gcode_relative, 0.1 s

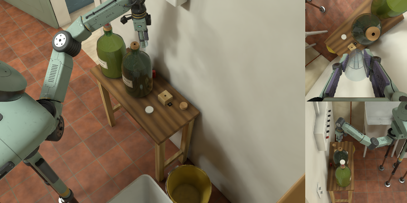R 796 -50 424, 4 -7 -100, 80 61 -1, 38. Base. Camera 36 -724 1365, 44 37 -82, 62 -78 -1

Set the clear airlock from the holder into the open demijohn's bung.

G91 G1 X3.1 Y18.2 Z3.3 A0.8 B0.6 C-2.0 S0.0
